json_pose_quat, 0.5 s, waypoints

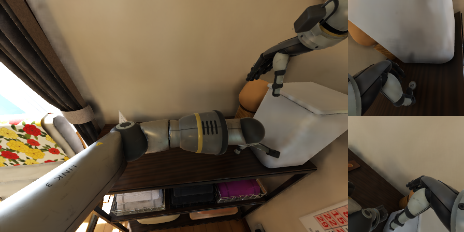R 547 -271 293, 0 0 -100, 100 0 0, 81, tips 13 -10 103, 18 89 104, 3 90 105, -11 90 102, -24 88 86. L 540 -298 18, 0 0 -100, -77 64 0, 16, tips 14 -19 91, 14 -60 92, 5 -36 62, -9 -34 55, -18 -32 50. Camera 276 -9 416, 78 -8 -62, -10 -99 0
{"right": {"position": [0.547, -0.271, 0.293], "rotation": [0.000, 0.707, 0.707, 0.000], "gripper": 0.081, "thumb": [0.013, -0.010, 0.103], "index": [0.018, 0.089, 0.104], "middle": [0.003, 0.090, 0.105], "ring": [-0.011, 0.090, 0.102], "little": [-0.024, 0.088, 0.086]}, "left": {"position": [0.540, -0.298, 0.018], "rotation": [0.000, -0.424, 0.906, -0.001], "gripper": 0.016, "thumb": [0.014, -0.019, 0.091], "index": [0.014, -0.060, 0.092], "middle": [0.005, -0.036, 0.062], "ring": [-0.009, -0.034, 0.055], "little": [-0.018, -0.032, 0.050]}}

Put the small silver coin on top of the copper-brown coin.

{"right": {"position": [0.547, -0.271, 0.294]}, "left": {"position": [0.540, -0.298, 0.010], "rotation": [0.000, -0.425, 0.905, -0.002], "gripper": 0.017, "little": [-0.018, -0.033, 0.049]}}
